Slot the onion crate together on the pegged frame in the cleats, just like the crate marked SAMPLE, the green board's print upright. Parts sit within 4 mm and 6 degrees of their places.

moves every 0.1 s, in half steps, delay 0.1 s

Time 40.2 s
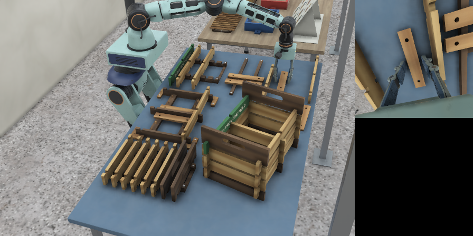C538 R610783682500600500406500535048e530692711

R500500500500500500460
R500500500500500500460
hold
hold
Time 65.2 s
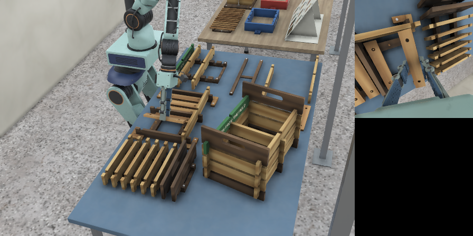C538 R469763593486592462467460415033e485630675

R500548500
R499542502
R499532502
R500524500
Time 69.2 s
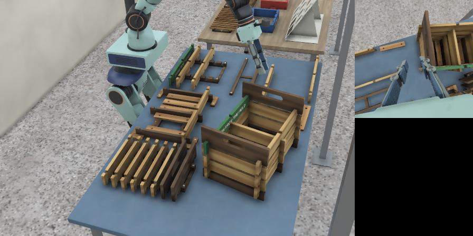C538 R573718603534589470457487411038e498634692

R578572505501498487500
R573578505501498487500e539548480
R573582505500498488500
R570582503500498488500
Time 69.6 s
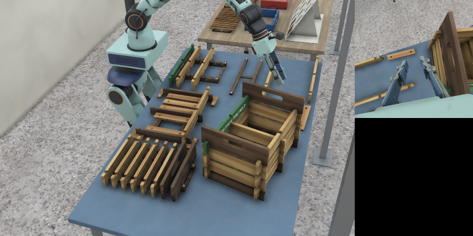C538 R591734604542586472457492410038e507644688

R570582503500498488500
R567584503500500488500
R566586505500500488500
R567588503500498488500
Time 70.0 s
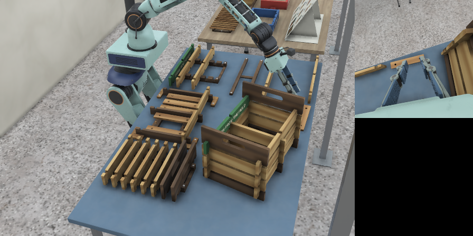C538 R606752606549583473457496410038e515658682

R564586501499498490500
R547586501499498493500
R530578503498500495500
R513546498
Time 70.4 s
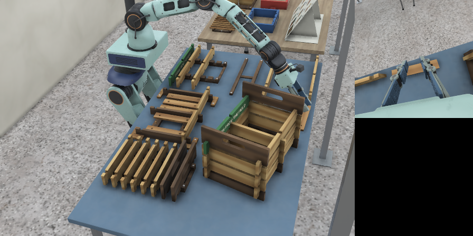C538 R619771607554580474458500409038e521676676

R503516499499500497500
hold
hold
R514514496500502500540
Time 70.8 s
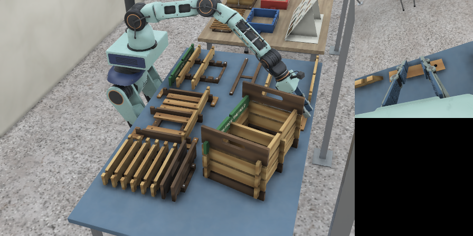C538 R621777607556579474457500410038e522680675

R525528493500504500540
R526534494500502500540
R516524493500500500540
R489512503500500500529e501496507
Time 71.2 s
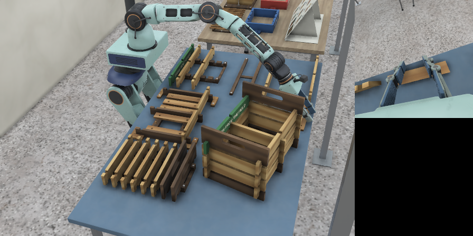C538 R625782606555579473456500410061e523690674

R464504514
R450498524
R440504528
R440504528
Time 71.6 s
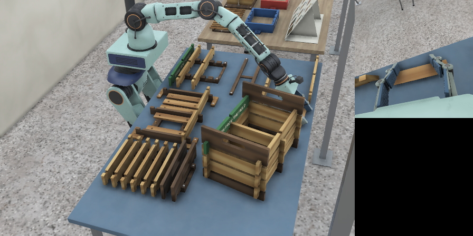C538 R619783608555579473456500410090e522682675

R439506530
R439506527501500503500
R440506528
R443506528
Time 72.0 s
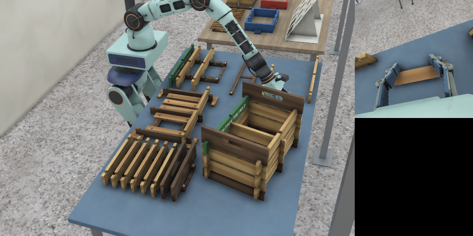C538 R606783614556578472455500411090e513667667

R453506526e447480440
R472506517e473492471
R492506507e496498495
Re504500505
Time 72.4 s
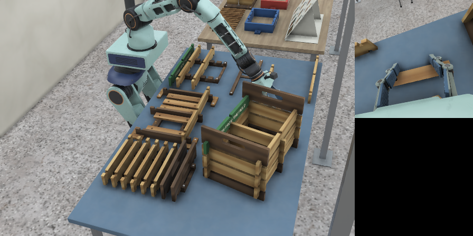C538 R597783619556578472455500411090e501662654

hold
hold
R500480500501498503460
R501458498501498503460
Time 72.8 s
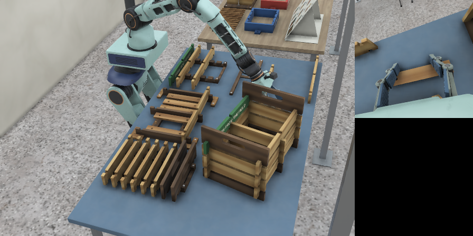C538 R597783619556578472455500411090e501662654

R504444500501492503460
R503450502501484507467
R504464505501476510500
R502484508502470513500
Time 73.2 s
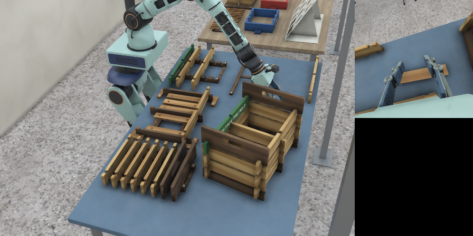C538 R597773619555580477462500408055e506654668

R497498505503468515500
R499502506503466515500
R499500506501466514500
R499500506501466514500e514524499
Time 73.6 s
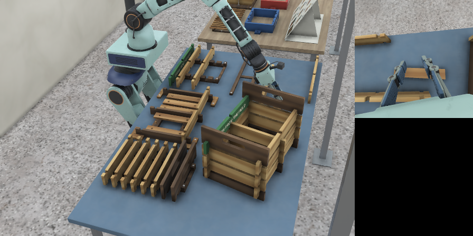C538 R597771621550586492486499401048e510655672

R500502509500466516500
R501500510498466515500
R499500506497468514500
R498500503497468514500
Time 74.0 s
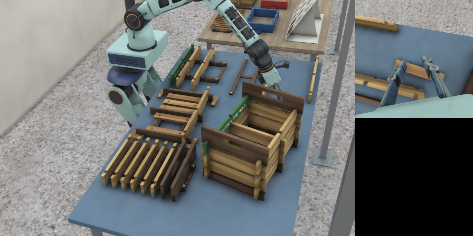C538 R597771623540591504513498401048e513661671

R499500506497466514500
R499502506497466514500
R499500506496468511500
R501500507495468513500
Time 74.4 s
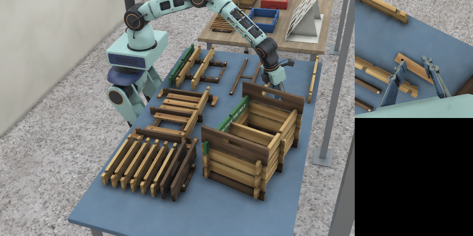C538 R596771624528595510537498407048e515668670

R500500509493468512500
R500502509493466512500
R499500506491466511500
R500502504491466511500
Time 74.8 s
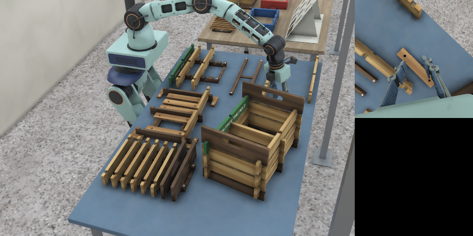C538 R596771626517598511560499420048e517674669

R499500506490466510500
R499502506490468510500
R501500507490468510500
R499506506490468510500
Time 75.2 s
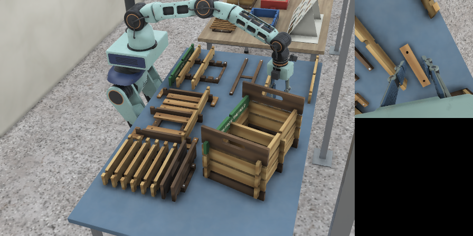C538 R595771627507600507578499438048e519680670

R500518504492472507500
R498530503493480505500
R499524502496490503500
hold
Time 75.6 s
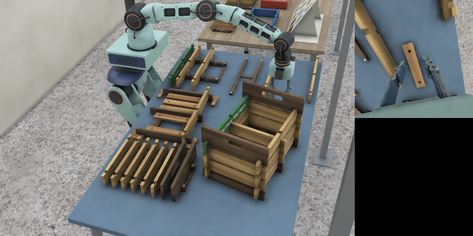C538 R595775628500600501590500456048e521684672

R501500498500500500500
hold
R500500500
R499500502
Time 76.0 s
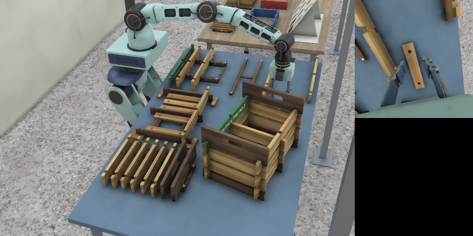C538 R595776628500600500590500457048e522685672

R494506499
R489516496
R490524497
R496526500
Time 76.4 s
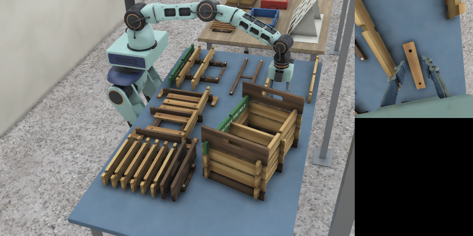C538 R593778628500600500590500457048e521684672

R500524500
R500520500
R500512500
hold
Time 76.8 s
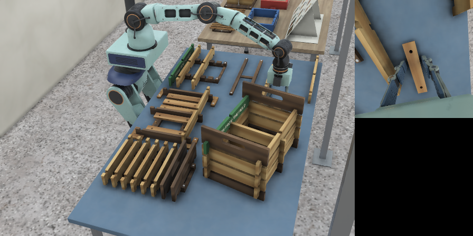C538 R593783628500600500590500457048e522686672

hold
R500500500500500500460
R500500500500500500460
R500500500500500500460
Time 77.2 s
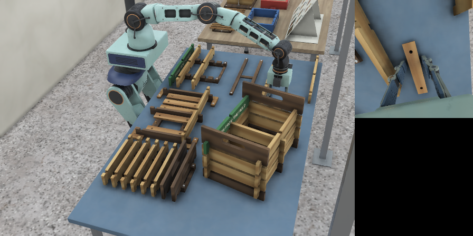C538 R593783628500600500590500457047e522687672

R501500498500500500461
hold
R500500500
R500488500
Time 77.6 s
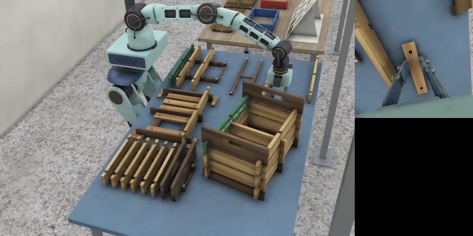C538 R593783627500600500590500457033e522687672

R500464500
R499434502500502500500
R495410502e494448515
R488400498500504500500
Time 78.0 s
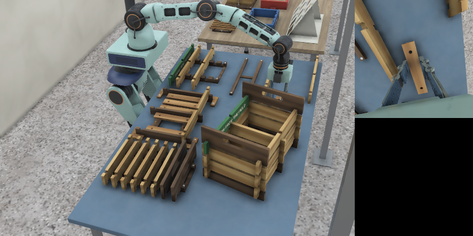C538 R593776627500600500590500456033e521682672

R480396495500508500500
R470396492500510500500
R467396493500512500500
R467398493501512503500
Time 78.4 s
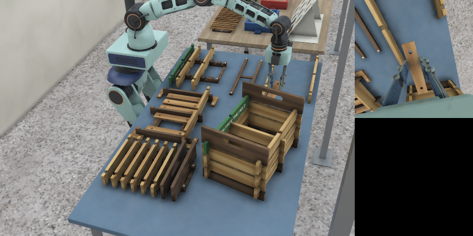C538 R589753626501600500588499452033e517666676

R465396492501512503500
R465400492502514501500
R465398492500514500500
R451412489500518500500
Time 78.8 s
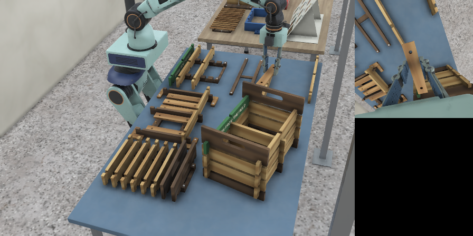C538 R582730625500600500582500443033e511653677

R429438483500526500500e464444519
R412470478502532501500
R407500477502534501500
R405524476499536502500
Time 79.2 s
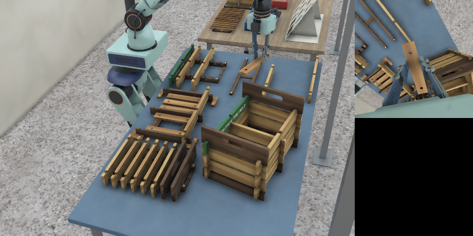C538 R567716621501600500570499429033e502641681

R403538477499536502500
R404544478500536500500
R405548476502536501500
R405548476501534503500
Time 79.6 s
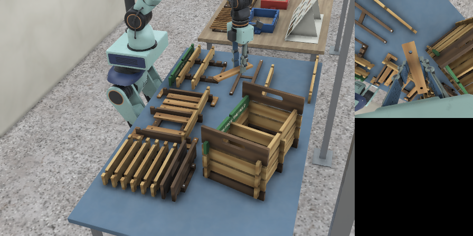C538 R546723616501600500548499412033e493632684

R405546476499534502500
R405546476500536500500e486490497
R405548476500536500500
R407548477499536502500
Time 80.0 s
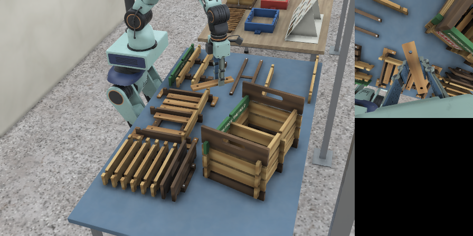C538 R525734611501600500523500403033e488628683

R404546478499536502500
R403548477500534500500
R407548477500534500500
R407550477499536502500
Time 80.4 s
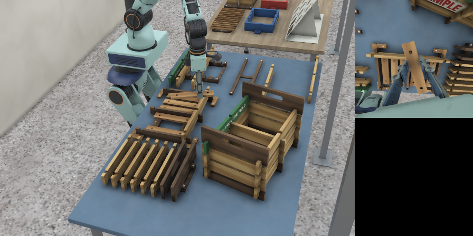C538 R504745606501600500496500400033e485628678

R407552477499536502500e500518463
R420556480500530500500e504524461
R437562485500522500500
R461548492499514502500
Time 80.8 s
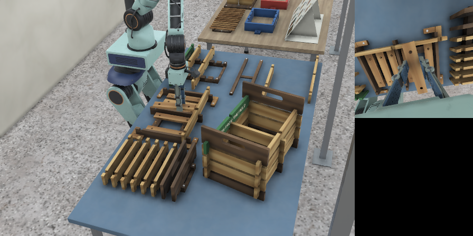C538 R485757601501600500470500405033e484632670

R484522496
hold
hold
hold
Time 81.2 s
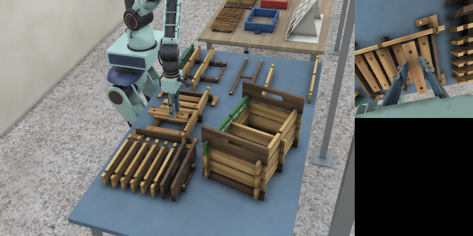C538 R480763599500600500464500407033e485635665

hold
R502502501502500501500
R502508501503502502500
R502526501
R500540500502500501500
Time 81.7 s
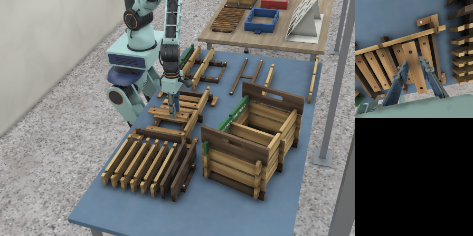C538 R480764600499600501464501407033e486636665

R500542500
R500536500
R500528500
R500524500
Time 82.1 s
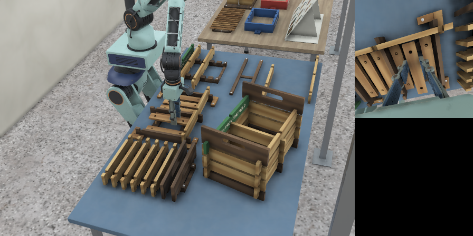C538 R480773599499600502464501407033e487640660

R500520500
R502518501
R502512501
hold
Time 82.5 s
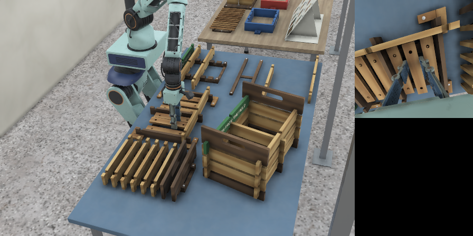C538 R480777600499600502464501407033e488642658

hold
hold
R500500500500500500510
R500500500500500500505
hold
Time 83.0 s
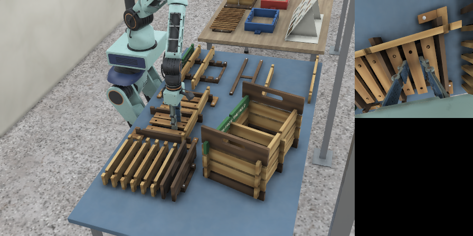C538 R480778600499600502464501407034e488643658

R499500502
R503488502
R509468505500504500500
R523446513500510500500
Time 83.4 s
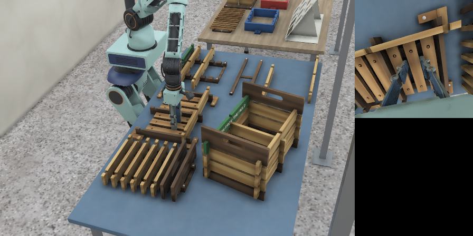C538 R480777600499600502464501407038e488642658

R540430523500518500500e514468561
R557424530500524500500
R567428536500528500500
R572442539500530500500
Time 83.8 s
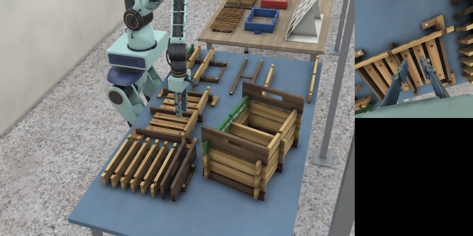C538 R489763604499600501452501412038e490635670

R579464542500534500500
R586484544501536498500
R586498544501536498500
R586502546500536500500e537518548
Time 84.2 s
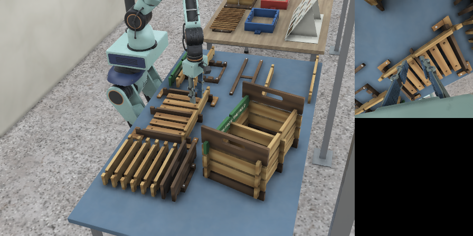C538 R506754613500600501432500427038e494632684

R586502546498536499500e539520549
R585502545499536497500
R586502544501536498500
R586502544501536498500
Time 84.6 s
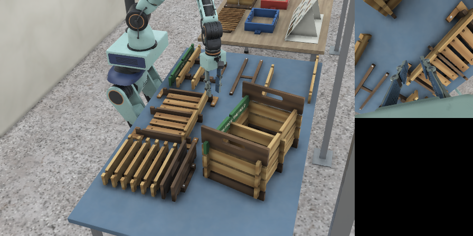C538 R524754624500600501414500448038e502636694

R586502546499538497500
R586502546499538497500
R586504546500536500500
R586502544500536500500e531538538
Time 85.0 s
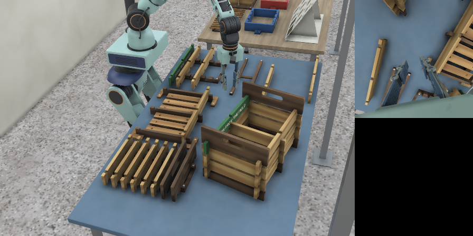C538 R543755634500600500403500475038e508642703

R585502545499536497500e529540535
R586504546499536497500e525540528
R587506545499538497500e526542524
R587514545501536498500e529546518
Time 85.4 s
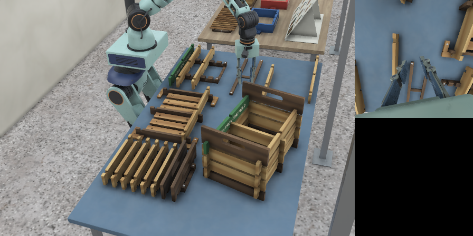C538 R562755644500600500400500502038e515651710

R585526545501536498500e529552514
R578538542501534498500e527556509
R562548533499526497500e525554505
R539540520499516497500
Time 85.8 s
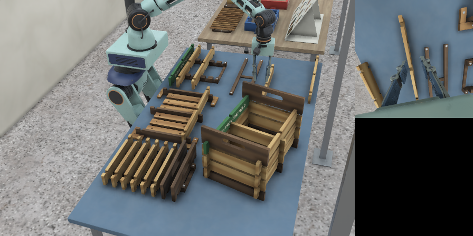C538 R580761654499600500404499529038e521663713

R516520509
R502504501501502498500
hold
hold
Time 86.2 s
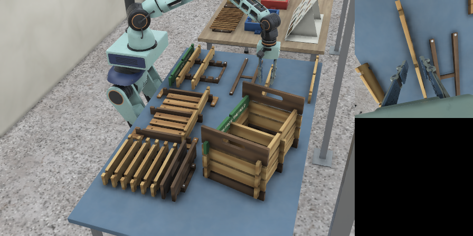C538 R585766657500600500407500536038e524668714

R499526502500500500488
R500552504
R501554503
R500538500
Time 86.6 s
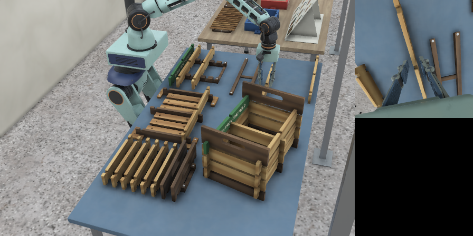C538 R585772658500600500407499536028e525671713

R501520498
hold
hold
hold
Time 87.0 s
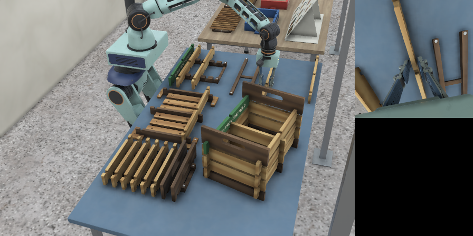C538 R585777658500600500407500536026e526674713

R498500499498500499474
hold
hold
hold
hold
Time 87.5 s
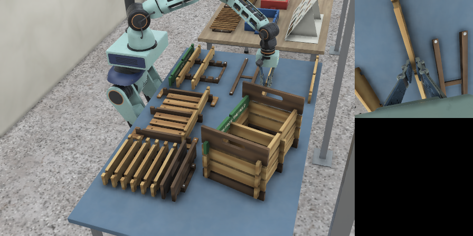C538 R585777657500600500407500536012e525673713

hold
R500486500
R500462500
R483444497e487466511
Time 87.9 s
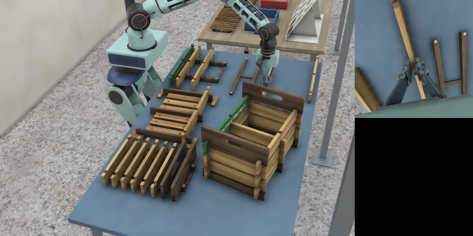C538 R585776657500600499407500536011e525673713

R455438491502500501500e478450515
R426446484e472438514
R407464477e468438512
R397478474e468442507
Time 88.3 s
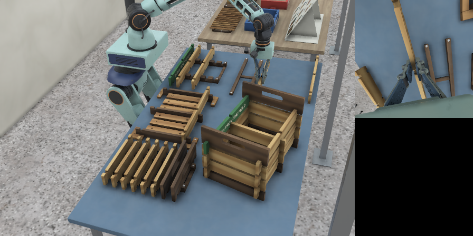C538 R576764655501600500407501536011e520662716

R393480474e469446503
R393480474e466450499
R393482474e466454495
R393484474e467456489
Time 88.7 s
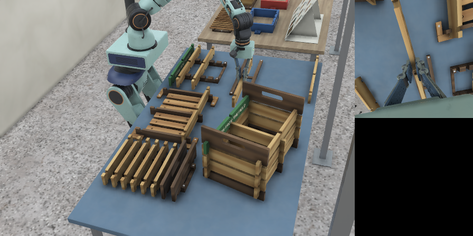C538 R553759650501600500407501536011e513649717

R393484474e468458484
R394486472e469462482
R394488472e469464478
R393488474e468466475
